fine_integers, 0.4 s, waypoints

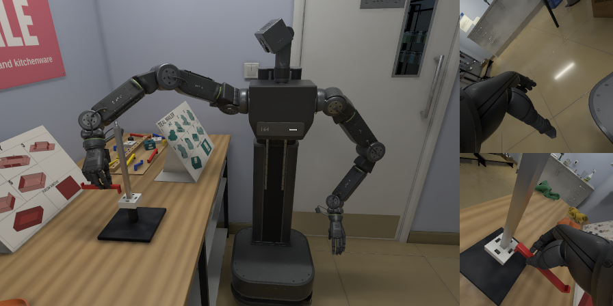R 517 -561 959, -10 17 -98, 98 16 -7, 8, tips 14 28 106, 18 50 106, 3 47 105, -8 34 55, -18 33 50. L 171 269 468, 0 0 -100, -100 0 0, 81, tips 13 10 103, 18 -89 104, 3 -90 105, -11 -90 102, -24 -88 86. Base. Camera 1235 -91 1386, -91 -10 -39, -10 99 -2
51712,-56110,95857,-19211,-22397,-969,784,1435,2804,10571,1802,4982,10629,334,4715,10550,-833,3370,5546,-1813,3264,5021,17098,26851,46775,22204,-22198,-15,8060,1262,1036,10329,1774,-8903,10426,336,-8953,10525,-1055,-9010,10210,-2368,-8787,8575,0,0,0

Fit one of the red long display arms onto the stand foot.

51490,-55092,94522,-19239,-23038,-425,0,1353,3463,10381,1764,4691,10539,365,4236,10318,-835,3374,5574,-1770,3335,5037,17073,26841,46789,22205,-22200,4,8060,1260,1030,10331,1775,-8900,10427,336,-8949,10526,-1057,-9013,10209,-2368,-8785,8576,-1,1,-1
